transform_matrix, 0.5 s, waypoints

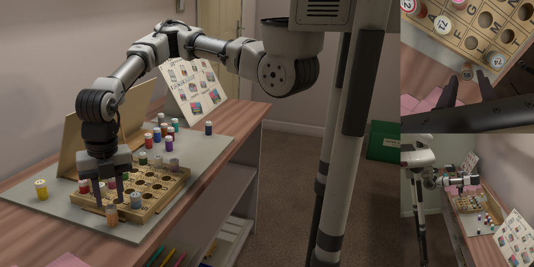R 594 210 85, 0 -1 -100, -79 -62 1, 36. Base. Camera 188 767 525, 29 -87 -39, -95 -31 -1
matrix: 0.618 -0.786 0.001 0.594 -0.786 -0.618 -0.011 0.210 0.009 0.006 -1.000 0.085; gripper: 0.036
base: 0.000 0.000 0.000

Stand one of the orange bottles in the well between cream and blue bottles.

matrix: 0.617 -0.787 0.005 0.594 -0.787 -0.617 -0.009 0.210 0.010 0.001 -1.000 0.065
